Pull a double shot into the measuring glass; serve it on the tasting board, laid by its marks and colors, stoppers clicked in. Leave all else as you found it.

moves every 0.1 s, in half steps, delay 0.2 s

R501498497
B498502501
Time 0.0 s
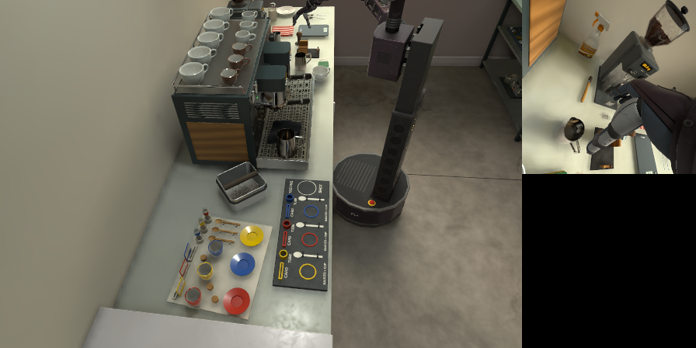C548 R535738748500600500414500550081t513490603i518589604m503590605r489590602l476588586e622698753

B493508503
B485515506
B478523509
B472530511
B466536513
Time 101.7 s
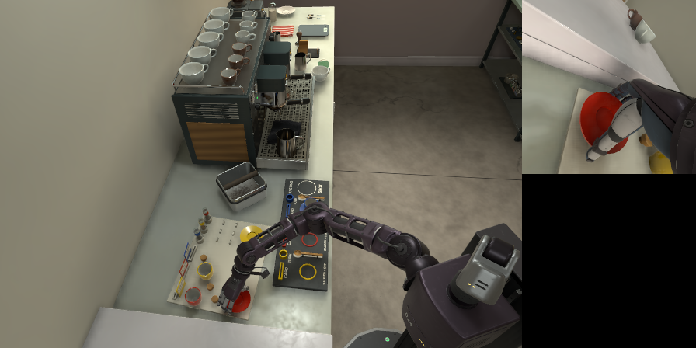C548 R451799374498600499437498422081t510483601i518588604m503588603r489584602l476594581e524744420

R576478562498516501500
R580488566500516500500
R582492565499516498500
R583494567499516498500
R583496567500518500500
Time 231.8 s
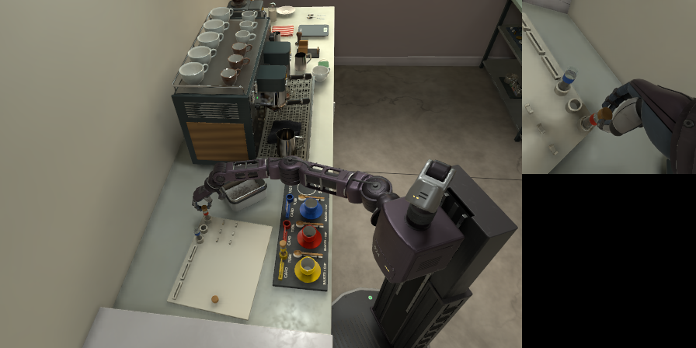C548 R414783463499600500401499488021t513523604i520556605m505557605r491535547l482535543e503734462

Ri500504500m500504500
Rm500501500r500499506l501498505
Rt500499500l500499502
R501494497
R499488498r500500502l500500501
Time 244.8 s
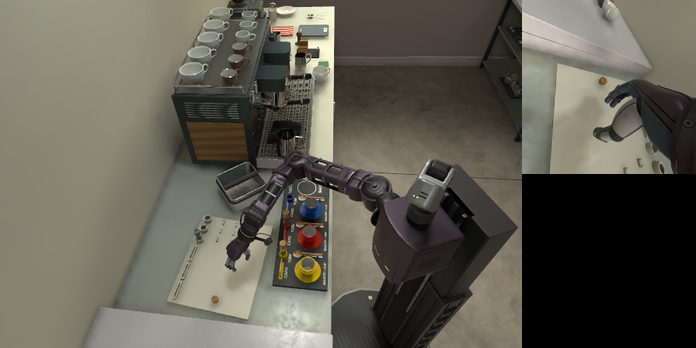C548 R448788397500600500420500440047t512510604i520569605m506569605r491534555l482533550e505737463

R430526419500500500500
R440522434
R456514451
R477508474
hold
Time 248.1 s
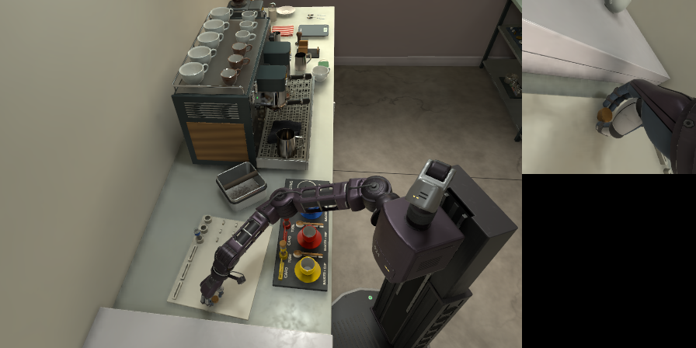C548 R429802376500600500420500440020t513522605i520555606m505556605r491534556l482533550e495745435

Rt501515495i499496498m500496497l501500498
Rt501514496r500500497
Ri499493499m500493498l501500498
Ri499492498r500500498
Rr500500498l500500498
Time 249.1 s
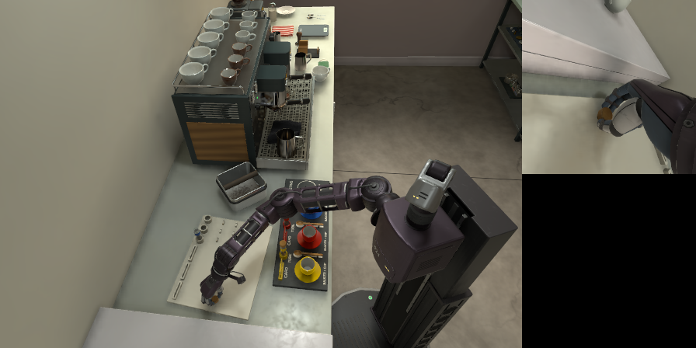C548 R429802376500600500420500440018t513524604i520555605m505556605r492534551l482533545e495745435

R480458565500516500500m500493497r500501498l500501499
R474462579500518500500
R473464587500520500500
R473464589501522502500
R473464589501522502500
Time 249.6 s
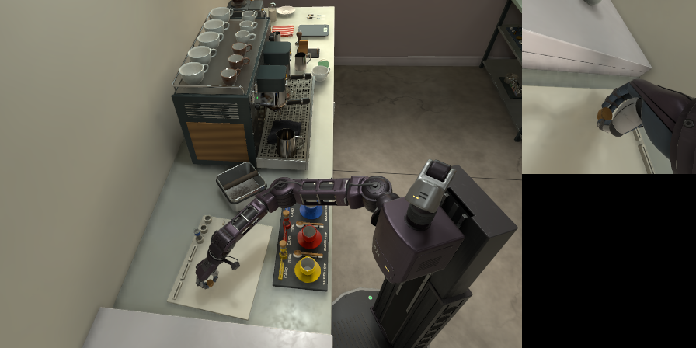C548 R423792392501600500413500451018t513524604i520555605m505555605r492535548l482535544e496739445

R471466590502522499500
R471464590502522499500
R472464587500522500500e501478515
R473466589501522502500e503476514
R473468589501522502500
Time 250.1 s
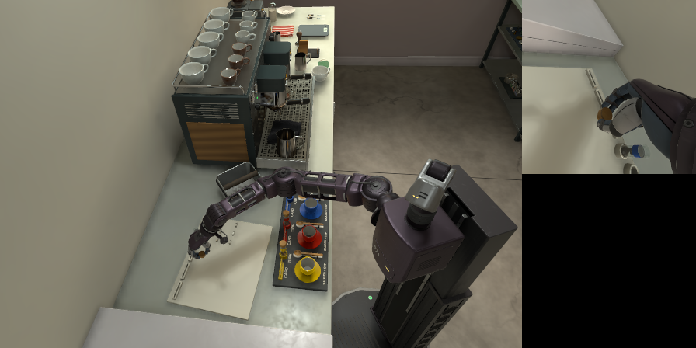C548 R415783416501600500405500469018t513524604i520555605m505555605r492535548l482535544e498734452

R473472587500520500500
R479488568500516500500
R486502546501512502500
R494506523
hold
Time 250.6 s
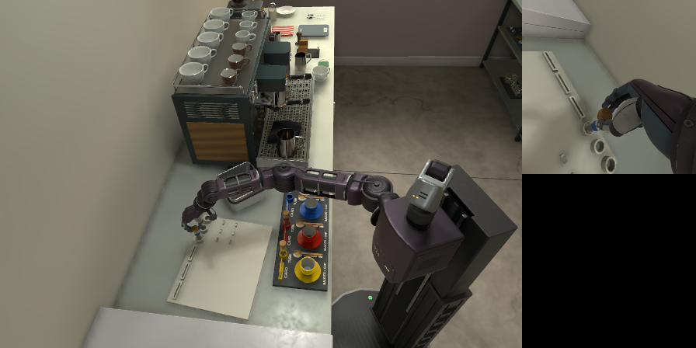C548 R408777437500600499401500486018t513524604i520555605m505555605r492535548l482535544e497731451

hold
hold
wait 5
R503496496
hold
hold
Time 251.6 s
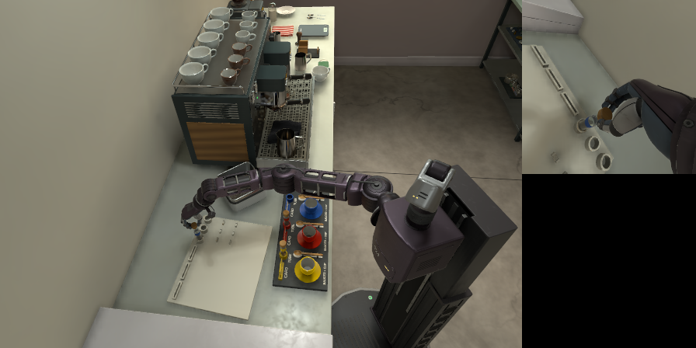C548 R407778439500600500401500488018t513524604i520555605m505555605r492535548l482535544e497731450

hold
R504506500
R504516500
R504518500
R504516498
R504512498
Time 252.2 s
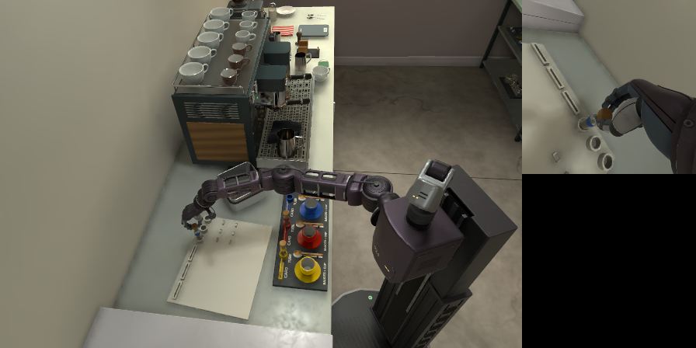C548 R407781439500600500401500488018t513524604i520555605m505555605r492535548l482535544e497732450

R504512498
hold
hold
hold
Rt501510498i499495499m500495499r500501499l500500499
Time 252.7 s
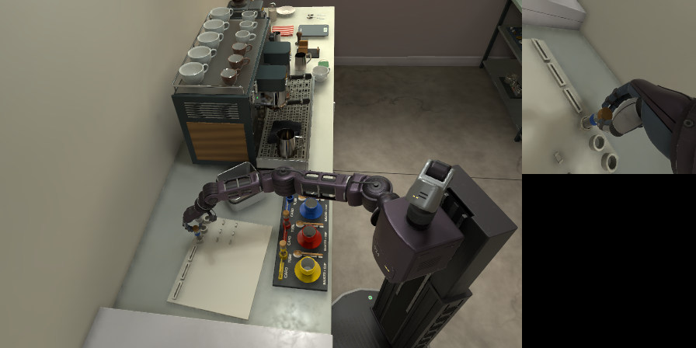C548 R408783439500600500401500488019t513524604i520555605m505555605r492535548l482535543e497734450

Rt500503499i500498499m500498499r500501500l500500499
Rt500499500i500501500m500501500r500499500l500500501
Rt500497500i500503500m500503500r500499500l500500501
Rt500496500i500505500m500505500
hold
Rt500497500i500504500r500500502l500500501
Rr500500503l501499502
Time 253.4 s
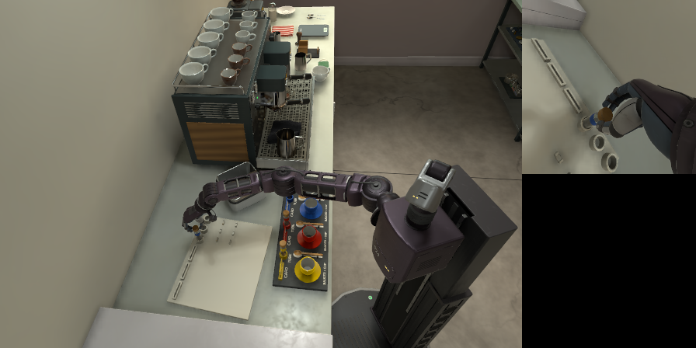C548 R408783439500600500401500488027t513520604i520559605m505560605r492534548l481535544e497734450

Rt500498500m500501500
R501494497r500500505l501498503
R499488498
R499476498l500499502
R502470499r500500502
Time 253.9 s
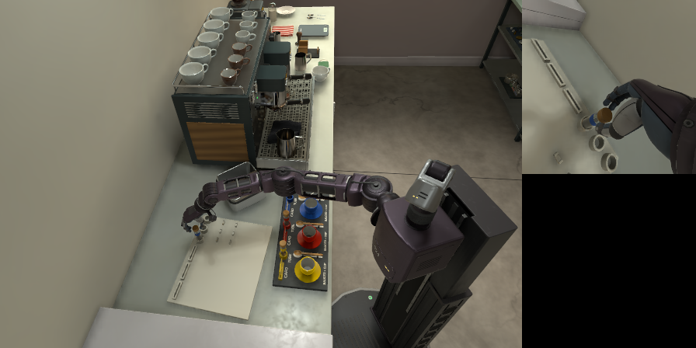C548 R407782439500600500401500488032t513517604i520561605m505562605r492534553l482533547e497733449

R507472501l500500502
R513482500
R523492501r500500501
R533500503
R529508503
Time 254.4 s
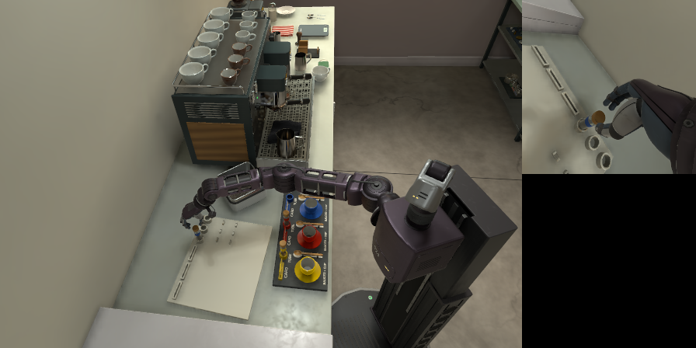C548 R409777439500600500401500488032t513517604i520561605m505562605r492534555l482532549e498731454

R516514500
R505518497
R503520496
R502526499
R503536501m500501501
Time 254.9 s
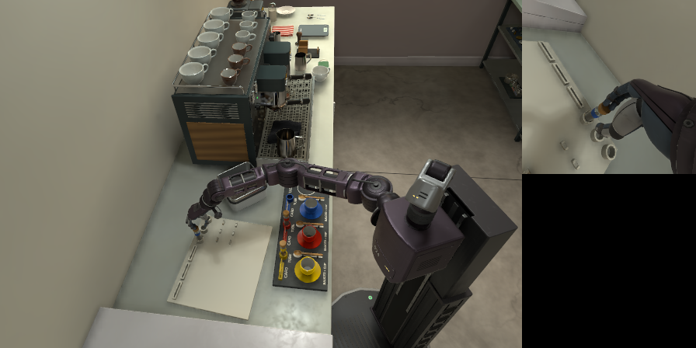C548 R412780440499600500401499488031t513517604i520560605m505561604r492534556l482532550e501733458

R502536499i500502501
R503536501m500502502
Ri500503502
Rm500503503
R503532501
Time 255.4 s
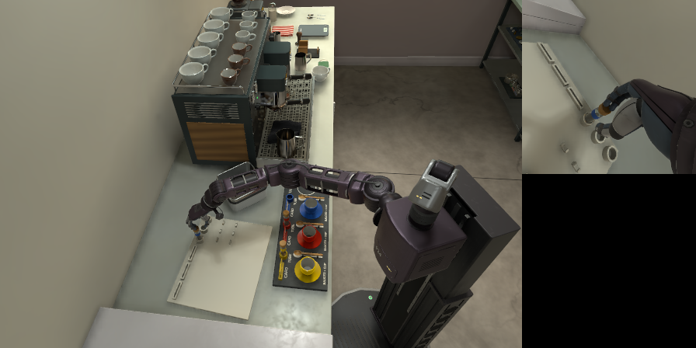C548 R412781439496600499401496488030t513517604i520560605m505560604r492534556l482532550e501734458

R501514502i500504502m501503503e495494496
R500496500e496484497
R499486498m501502502
R497480495
R485480492i500499499m500500499
R474490493i500498498m499498498
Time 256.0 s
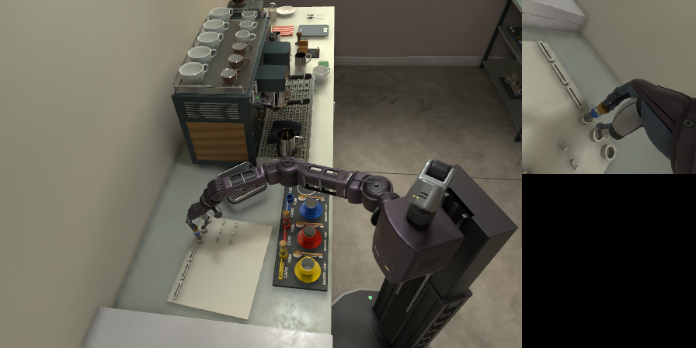C548 R412779440499600500401499488034t513517604i520564607m506563607r492534556l482532550e501731458

R477506494i500498499
R487518498
R497522499
R502522499
R504514498
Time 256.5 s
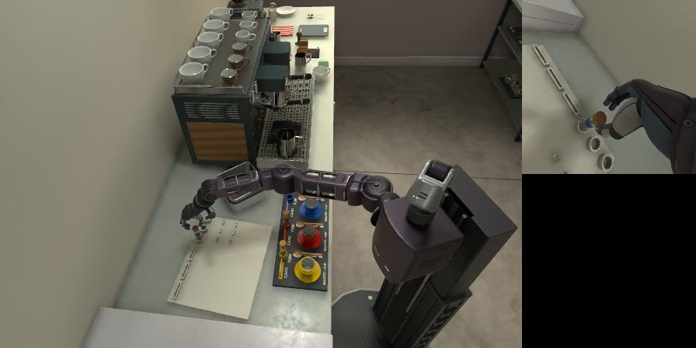C548 R407780439500600500401500488032t513517604i520562605m505562605r492534556l482532550e496732449

R504508500
hold
R504500498
hold
R504498498
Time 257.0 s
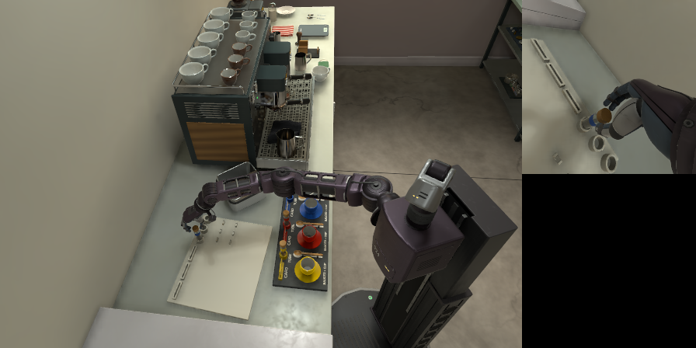C548 R407783439500600500401500488032t513517604i520562605m505562605r492534556l482532550e497733449

Rt500505500i500494500m500494500
Rt500511500i500488500m500488500
hold
Rt500506501m500495500
Rt500503499i500498499m500499499
Rt501510497i499496498m500497497r500500498l500501499
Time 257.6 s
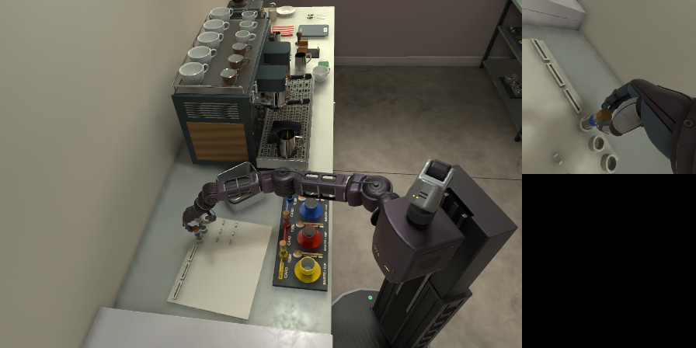C548 R407783439500600500401500488020t512521605i520553606m505554606r492534556l482532550e497733449

Rt502516494i499494497m500494496l501500498
Rm500493497r500500497
Rt501515495i499491497m500492497l501500498
Rt501515496r500500498l501500498
Rm500491497r500500498
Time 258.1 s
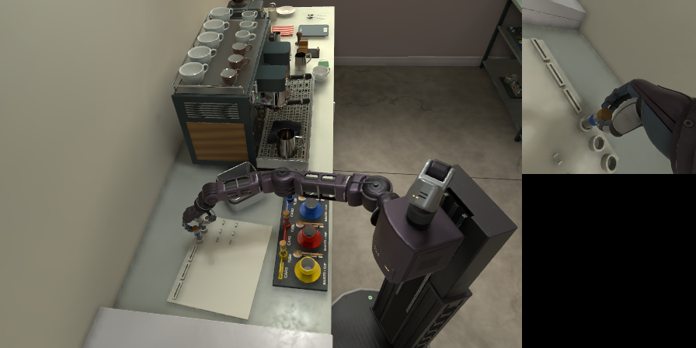C548 R407783439500600500401500488018t513523604i520554605m505554605r492534553l483533548e497734449

Ri498491498r500500498l500500498
hold
R504494498i498492498m499492498r500500498l500500498
R504474498
R507454501r500500498l500501499
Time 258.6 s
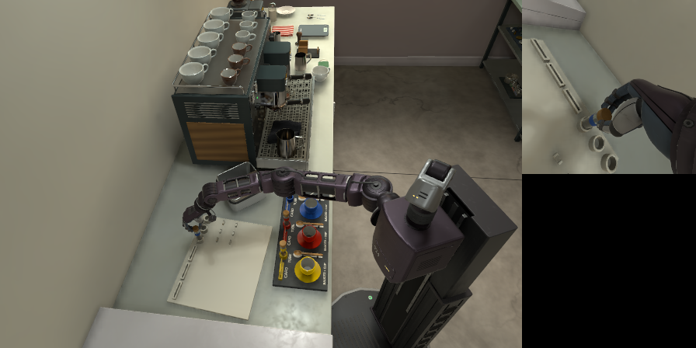C548 R407783439500600500401500488018t513522604i520553606m505554605r492534550l483533545e497733449

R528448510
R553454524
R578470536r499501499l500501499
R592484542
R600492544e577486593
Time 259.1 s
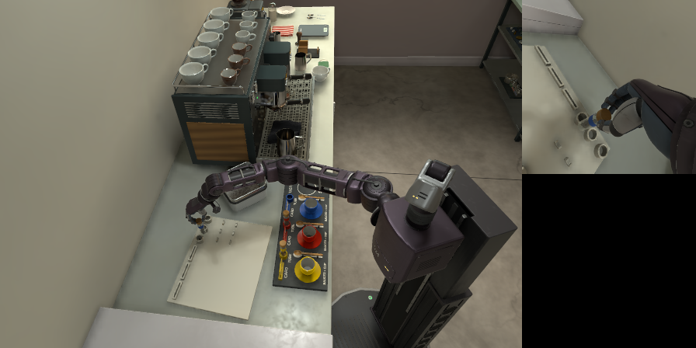C548 R416773444499600500401499488018t513523604i520553606m504553606r492534548l482534544e505729465

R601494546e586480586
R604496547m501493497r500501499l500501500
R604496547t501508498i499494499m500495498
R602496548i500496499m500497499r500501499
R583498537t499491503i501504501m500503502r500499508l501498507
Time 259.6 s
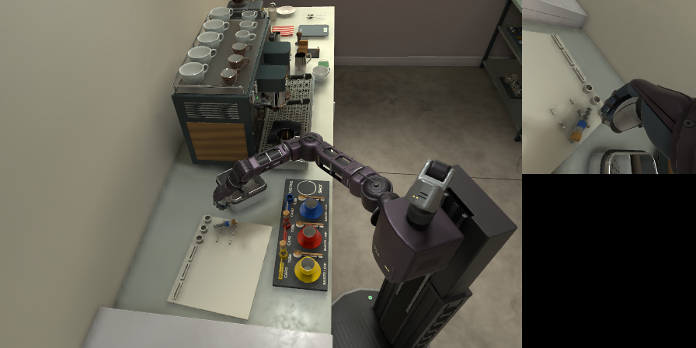C548 R442771456499600500401499488000t514537601i519546604m505546603r491535547l482535543e527725487

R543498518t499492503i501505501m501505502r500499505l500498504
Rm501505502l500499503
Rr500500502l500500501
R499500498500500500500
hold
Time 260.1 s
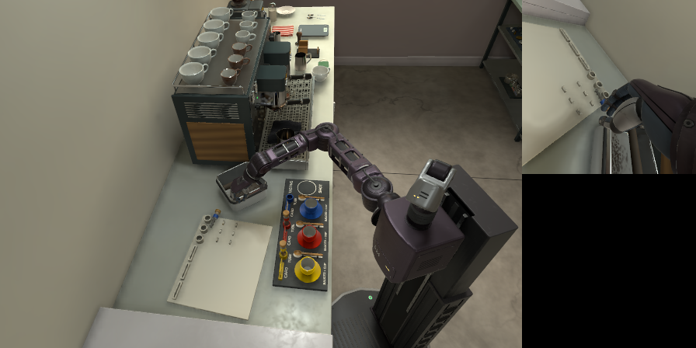C548 R453771461499600500401499488008t513529604i520550605m506549605r492534553l482533547e537723492

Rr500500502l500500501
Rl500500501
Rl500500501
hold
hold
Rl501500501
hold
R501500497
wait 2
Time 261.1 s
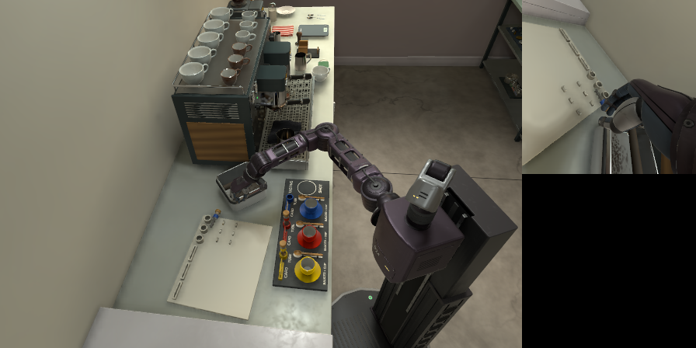C548 R453771462499600500401499488009t513529604i520550605m506550605r492534556l482533550e538723492

R481510503497508499500t500497500i500504500m500504500
R462522509494516501500t500485500i500515500m500516500
R442534515491524500500t500484500i500516500m500517500
R428540518489528501500
R423546521488530502500t500494500
R423548521488532502500
